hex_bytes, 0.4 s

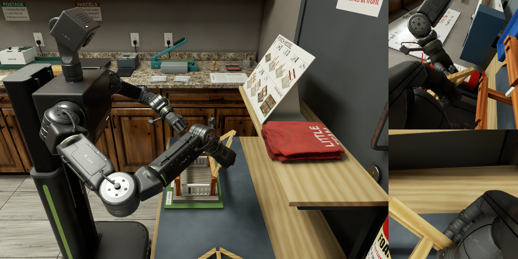R 112 577 797, -5 75 66, 91 30 -28, 12, tips 12 23 106, 16 47 106, 3 48 106, -8 34 56, -18 33 50. L -43 583 960, 61 74 -28, -21 50 84, 30, tips 12 -18 105, 20 -60 105, 5 -61 105, -8 -34 56, -18 -33 50. Base. Camera 812, 0 50 87, 100 0 0

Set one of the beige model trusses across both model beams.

79469F829923B37942FFF8008008008008008008008008008008008008008008008EF4E487B88F51EA3EA12800800800800800800800800800800800800800800800800800800
